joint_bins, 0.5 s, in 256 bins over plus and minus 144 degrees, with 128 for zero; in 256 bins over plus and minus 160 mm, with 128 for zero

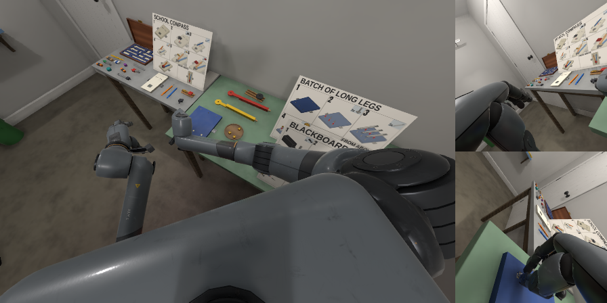R joints 36 4 -55 60 -17 -54 45, 649 35 36, 28 -30 -91, 90 40 15, 0, tips 24 42 123, 25 58 124, 6 34 83, -12 31 78. L joints -13 16 -20 124 -24 -55 44, 527 227 173, 42 1 -91, -89 -22 -41, 96, tips 17 13 122, 29 -106 123, 6 -107 125, -18 -107 121. Torso joints 721. Base. Head -18 63. Camera 111 -20 675, 44 -14 -89, -31 -95 0

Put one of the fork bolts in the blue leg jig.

128 128 128 128 128 128 128 0 128 128 128 128 128 128 128 128 128 128 128 128 128 128 128 128 128 128 128 255 128 128 128 128 128 128 128 128 128 128 128 128 128 128 128 128 128 128
